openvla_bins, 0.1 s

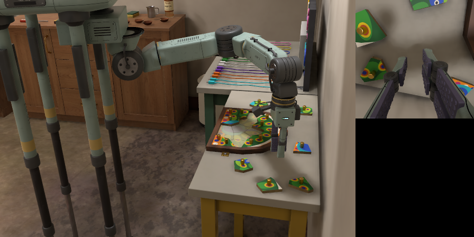R 299 89 1227, 5 89 45, 3 -45 89, 24. Base. Camera 707, -5 -90 -44

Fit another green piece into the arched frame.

136 137 113 127 125 127 50 128 128 128
